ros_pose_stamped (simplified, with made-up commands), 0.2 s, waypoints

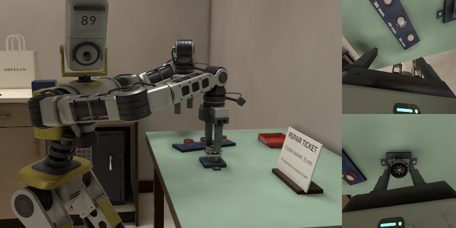R 494 16 67, 0 -1 -100, 68 -73 0, 53. L 332 182 140, 0 0 -100, 0 -100 0, 110. Base. Camera 873 -1227 419, -38 90 -20, 92 39 1
right_pose: {position: {x: 0.4944, y: 0.0159, z: 0.0674}, orientation: {x: 0.931, y: 0.366, z: -0.001, w: 0.002}}
right_gripper: {position: 0.0527}
left_pose: {position: {x: 0.3323, y: 0.1816, z: 0.1400}, orientation: {x: 1.000, y: 0.001, z: 0.000, w: 0.000}}
left_gripper: {position: 0.1100}
base: {forward: 0.0000, left: 0.0000, turn_left: 0.000}

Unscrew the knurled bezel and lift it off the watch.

right_pose: {position: {x: 0.4945, y: 0.0159, z: 0.0671}, orientation: {x: 0.999, y: -0.046, z: -0.002, w: 0.002}}
base: {forward: -0.0005, left: 0.0000, turn_left: 0.000}
